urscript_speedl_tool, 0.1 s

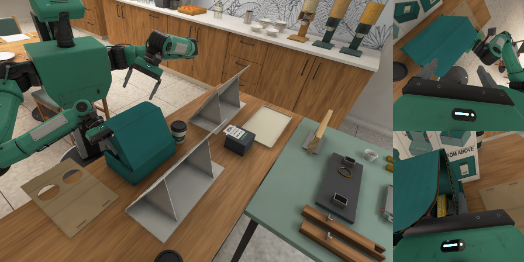R -262 619 601, 67 52 -53, -64 3 -77, 3. L -199 441 770, -39 82 -43, -91 -41 3, 99. Base. Camera 1529, 5 63 77, 100 -8 0

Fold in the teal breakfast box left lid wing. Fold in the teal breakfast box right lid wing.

speedl(in_tool([0.000, 0.000, 0.000, 0.00, 0.00, 0.00]), a=5) # right
rq_move(245) # right
speedl(in_tool([0.088, -0.122, 0.048, -0.60, -0.64, 0.73]), a=5) # left
rq_move(24) # left
set_base([0.000, 0.000, 0.00])
